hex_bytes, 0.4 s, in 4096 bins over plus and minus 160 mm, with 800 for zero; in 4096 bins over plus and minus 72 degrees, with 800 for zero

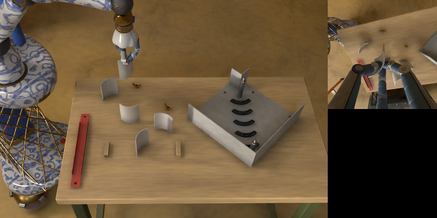R -128 1036 1046, 1 100 1, 75 0 -66, 0, tips 0 -9 146, 6 4 146, -7 4 145. Base. Camera 2141, 0 79 62, 100 -1 0

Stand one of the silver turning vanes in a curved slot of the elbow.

800800800800800800FFF8008008008008008008008008006D5BF6742
